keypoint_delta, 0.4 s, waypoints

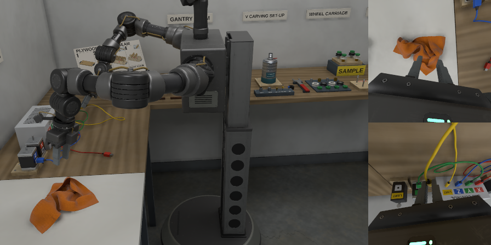R -528 697 1587, -56 81 -19, 35 2 -94, 12. L -435 626 980, -25 97 -2, 33 10 94, 37. Base. Camera 1628, -1 45 89, 100 3 0

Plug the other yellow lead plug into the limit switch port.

R473516580484484524465483543 L500500500 B500500500
